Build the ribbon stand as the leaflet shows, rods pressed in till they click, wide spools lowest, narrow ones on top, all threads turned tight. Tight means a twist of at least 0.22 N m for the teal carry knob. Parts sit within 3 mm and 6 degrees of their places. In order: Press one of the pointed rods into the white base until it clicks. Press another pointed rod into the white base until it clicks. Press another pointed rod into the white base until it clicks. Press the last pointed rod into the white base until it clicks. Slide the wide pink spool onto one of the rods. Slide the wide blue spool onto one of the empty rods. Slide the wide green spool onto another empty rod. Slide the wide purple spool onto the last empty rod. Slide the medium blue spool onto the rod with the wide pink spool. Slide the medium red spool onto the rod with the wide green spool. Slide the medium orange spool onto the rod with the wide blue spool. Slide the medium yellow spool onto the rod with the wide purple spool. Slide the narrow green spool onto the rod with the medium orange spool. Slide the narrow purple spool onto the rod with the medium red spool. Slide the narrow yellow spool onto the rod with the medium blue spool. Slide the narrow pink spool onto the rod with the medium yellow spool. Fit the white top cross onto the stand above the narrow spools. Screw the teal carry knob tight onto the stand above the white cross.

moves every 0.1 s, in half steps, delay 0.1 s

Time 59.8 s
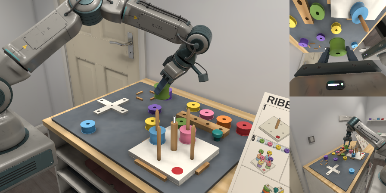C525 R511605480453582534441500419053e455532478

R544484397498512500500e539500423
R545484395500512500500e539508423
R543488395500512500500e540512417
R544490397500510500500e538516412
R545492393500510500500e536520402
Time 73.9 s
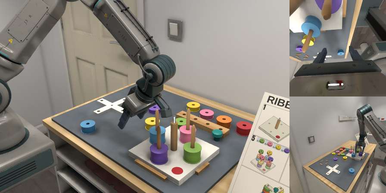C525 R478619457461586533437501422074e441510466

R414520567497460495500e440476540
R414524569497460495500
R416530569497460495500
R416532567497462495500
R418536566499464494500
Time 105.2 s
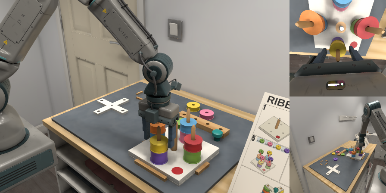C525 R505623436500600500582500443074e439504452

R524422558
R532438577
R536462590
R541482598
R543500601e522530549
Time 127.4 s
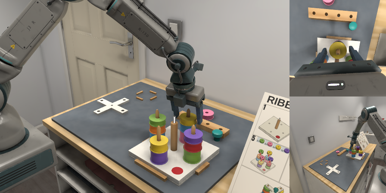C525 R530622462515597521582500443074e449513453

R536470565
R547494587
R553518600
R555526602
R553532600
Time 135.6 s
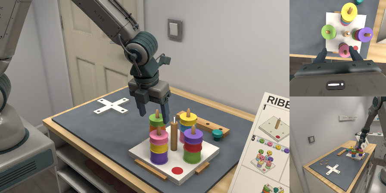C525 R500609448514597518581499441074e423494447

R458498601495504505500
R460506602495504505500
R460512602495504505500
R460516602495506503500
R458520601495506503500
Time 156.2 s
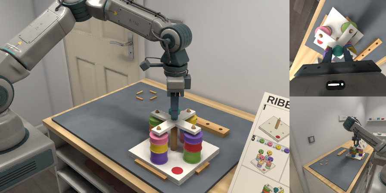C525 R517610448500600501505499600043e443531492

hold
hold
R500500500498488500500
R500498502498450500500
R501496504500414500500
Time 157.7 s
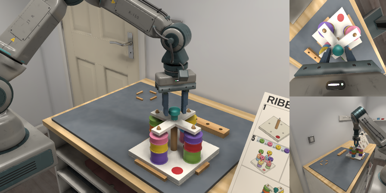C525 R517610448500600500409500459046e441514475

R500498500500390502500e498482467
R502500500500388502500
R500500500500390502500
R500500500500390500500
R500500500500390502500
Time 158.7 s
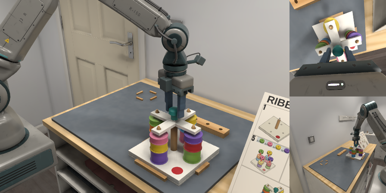C525 R517610448500600500570500428046e441507458

R500498498500390500500
R500500500500390500500
R500500500500390502500
R500500500500398502500
R500500500500436500500
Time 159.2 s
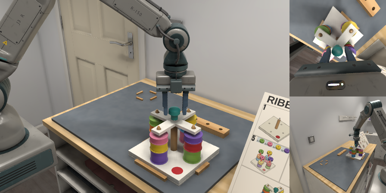C525 R518610448500600500599500514046e441505449

hold
hold
R500500502500500500500
R500500500500500500460
R500500500500500500460
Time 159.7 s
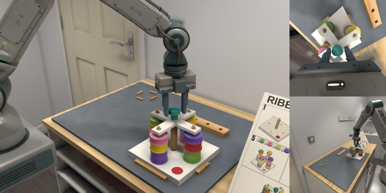C525 R517609448500600500597500525035e441505448

R502500500500500500465
hold
hold
R502500500500528500500e500502516
R502500500500568498500
R502500500500600498500
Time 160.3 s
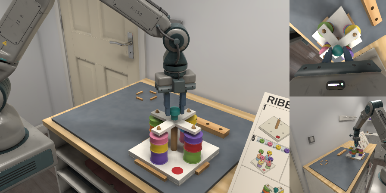C525 R517610448500600500600500506035e441505451

R502500500500610498500
R502500500500612498500
R502500500500612498500
R502500500501612496500
R502500500499610496500
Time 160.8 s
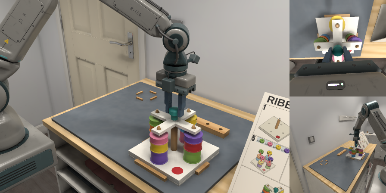C525 R517610448499600500562501421035e441507458

R502500500499610496500e497512540
R500500500498612498500
R500500500498612498500
R500500502498610498500
R500500502498610498500
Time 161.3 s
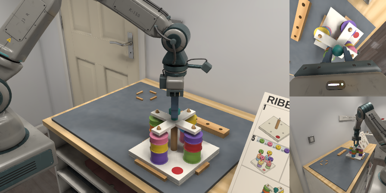C525 R517610448500600501471501404035e441510466

R500498502498610498500
R500498502498612498500e500522544
R500498502498612498500
R500498502498610500500
R500498502500610498500
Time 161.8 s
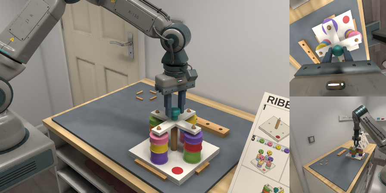C525 R517610448500600500405500469035e441516476

R500498502500610498500
R500498502500612498500
R500498502500612498500e503532539
R500498502500610498500
R500498502498610498500
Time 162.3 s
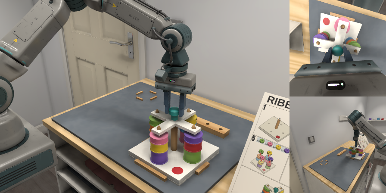C525 R517610448499600500420499560035e442523485

R500498502498610498500
R500498502498612498500
R500498502498612498500
R500498502498584498500e500530528
R500498502498542498500
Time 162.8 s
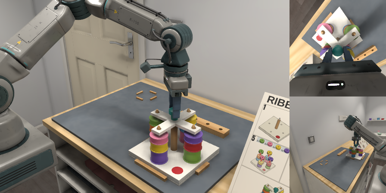C525 R517610448500600501498499600035e443530491

hold
hold
R500498502498500500511
hold
R500498500498498500500
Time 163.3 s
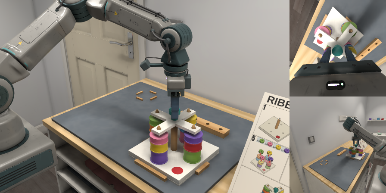C525 R517610449500600501504499600046e443531492

R500500498498472500500
R500500498500432500500
R498502498500400500500
R498500498500390500500
R500500498500388502500e496470473
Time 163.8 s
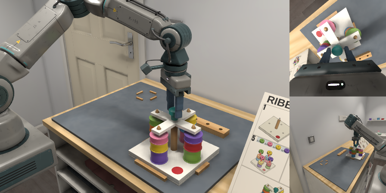C525 R517610448500600500448500585046e442525488

R502498500500388502500
R500500500500390502500
R500500500500390500500
R498500500500390500500
R500500500500388502500e496476467
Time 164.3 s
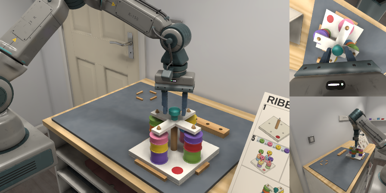C525 R517610448500600500400500506046e441518479

R500500498500388502500
R502500500500388502500
R500498498500390500500
R500500500500390500500e498480467
R500500500500390502500
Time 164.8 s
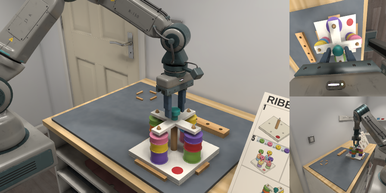C525 R517610448501600500438500421046e441512470

R500500500500390502500
R500500498500390502500
R500500500500390502500
R500500500500388500500
R500500500500388500500
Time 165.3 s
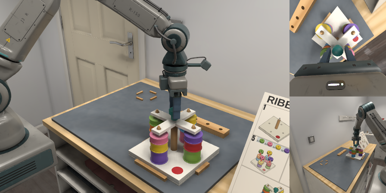C525 R518610448500600500530500404046e441508461

R500498498500390502500e500492472
R502498500500390502500
R502500502500390502500
R498500500500388500500
R498500498500388500500
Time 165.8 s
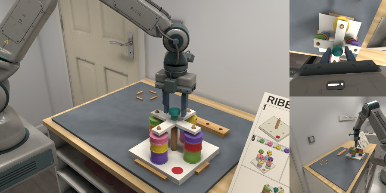C525 R517610448500600500595500470046e441506453

R500500500500390502500
R502500500500416502500
R500500500500458500500
hold
hold
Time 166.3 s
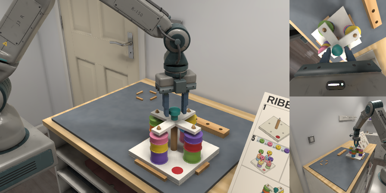C525 R517610448500600501596500527046e441505448

hold
R500500500500500500460
R500500500500500500460
R500500500500500500460
R502500500500500500490
R502500500500510500490
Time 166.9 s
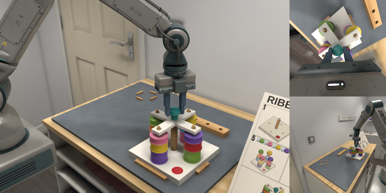C525 R517610448500600501596500526035e441505448

R502500500500548500490
R502500500500586498500e498504532
R502500500500608498500
R502500500500612498500
R502500500500612498500
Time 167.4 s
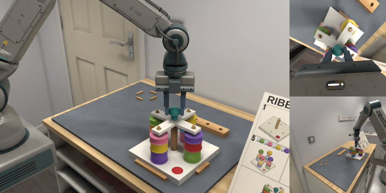C525 R517610448500600500595500469035e441506455

R502500500500612498500
R502500500498612498500
R502500500498612498500
R502500500499612496500
R502500500499612496500e496514542
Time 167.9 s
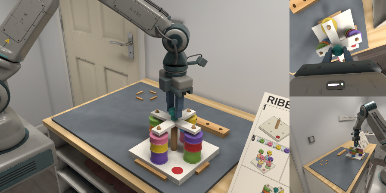C525 R517610448499600501529501404035e441509462

R502500500498612498500
R502500500498612498500
R502500500498612498500
R502500500498612498500
R502500500498612498500
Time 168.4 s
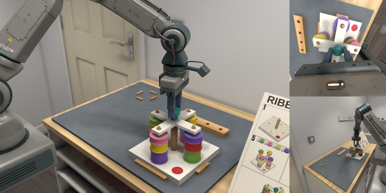C525 R517610448500600501437500422035e441513471

R500500500498612498500
R500500500498612498500e502526543
R500498500498612500500
R500498500498610500500
R500498500498610498500
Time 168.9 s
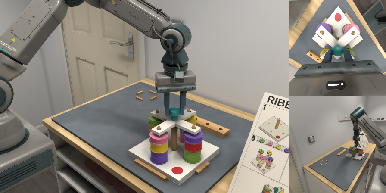C525 R517610448500600500400500508035e442519481

R500498500498612498500
R500498500498612498500e503534537
R500498500498612498500
R500498502498612498500
R500498502498612498500
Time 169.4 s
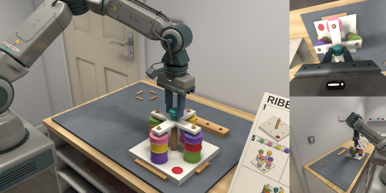C525 R517610448499600501450499586035e443527488

R500498502498600498500e502532531
R500498502498564498500
hold
hold
R500498502498500500510
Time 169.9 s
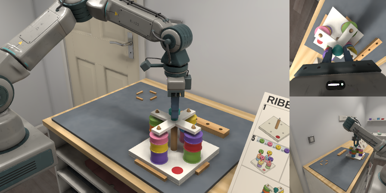C525 R518610448500600501505499600035e444531492

hold
R498498500498498500500
R498502498498472500500
R498502498500430500500
R500500500500400500500
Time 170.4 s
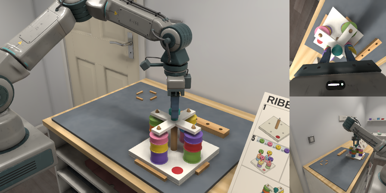C525 R517610449500600500493500600045e443529491

R500498498500390500500e496470473
R500500498500388502500
R500500500500388502500
R502498500500388500500
R500500500500388500500
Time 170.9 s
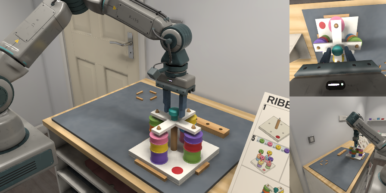C525 R517610448500600500414500552045e442521483

R500500500500388502500e496474469
R500500500500388502500
R500500498500388502500
R498500500500388500500
R500500498500390500500e496478467
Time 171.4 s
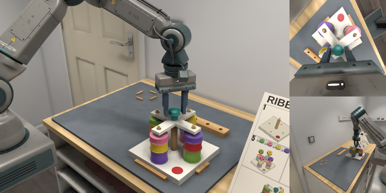C525 R517610448500600500409500458045e441514474

R500500500500390502500
R502500500500388502500
R500500500500388502500
R500498498500388500500
R500500500500388502500
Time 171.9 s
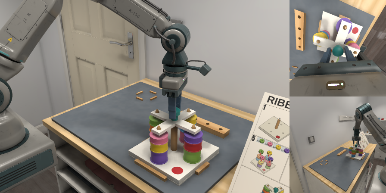C525 R517610448500600500483500402045e441510465

R500500500500390502500e500490470
R500500500500390502500
R500500500500388500500
R500500500500388500500
R500500500500388502500
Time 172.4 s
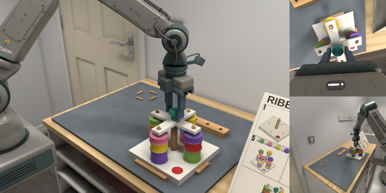C525 R517610448501600500572500430045e441507456

R500500500500388502500
R500500500500388502500
R500500498500390500500
R500498500500416500500e500496484
R500498500500458500500
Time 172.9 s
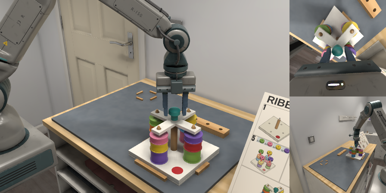C525 R517610448500600500598500518045e441505449

R500500502
hold
hold
R500500500500500500460
R500500500500500500460
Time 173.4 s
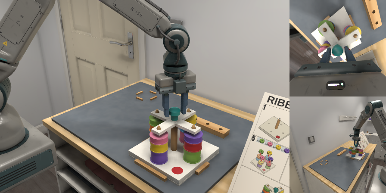C525 R517610448500600500596500528039e441505449

R500500500500500500461
hold
R502500500500510500500
R502500500500548498500
R502500500500586498500
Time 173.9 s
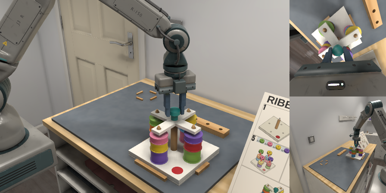C525 R517610448500600500599500517035e441506450

R502500500500608498500
R502500500500612498500
R502500500500614498500
R502500500499614496500
R502500500499614496500
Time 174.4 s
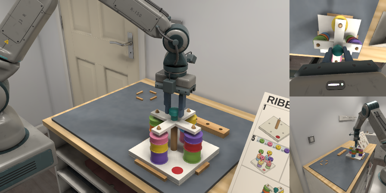C525 R517610448499600501571501429035e441507457

R502500500499612496500e496510542
R502498500498612498500
R502498500498612498500
R502498500498612498500
R502498500498612498500
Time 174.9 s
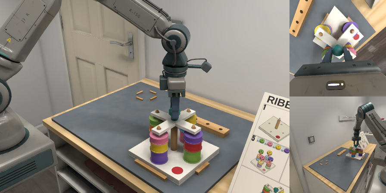C525 R517610448499600501481501402035e441510466

R502498500496612497500
R502498500496612497500e498522546
R500498500498612498500
R500498500498612500500
R500498500498612500500
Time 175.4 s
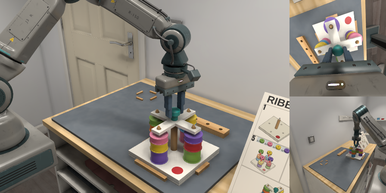C525 R517610448500600500408500460035e441515475

R500498500498612500500
R500498500498612498500
R500498500498612498500e503532541
R500498500498614498500
R500498500498614498500
